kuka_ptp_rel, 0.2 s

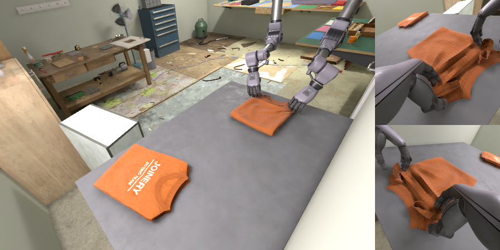R joints 8 -9 84 12 -69 -8, 484 -133 45, -23 26 -94, 96 21 -17, 44, tips 15 17 124, 23 77 126, 5 76 125, -13 76 122, -34 77 109. L joints 23 -11 64 14 -69 -25, 535 89 42, -28 -14 -95, -85 50 17, 44, tips 15 -18 125, 23 -76 125, 5 -77 126, -13 -77 121, -34 -77 109. Torso joints 610. Base. Camera 1594 104 696, -61 -47 -64, -54 84 -10

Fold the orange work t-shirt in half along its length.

R: PTP_REL {A1 0.04, A2 -0.05, A3 -0.05, A4 -0.03, A5 0.03, A6 0.00}
R: GRIP(43.8)
L: GRIP(44.0)
SET_base({forward -3.5, left 0.8, turn_left 0.00})
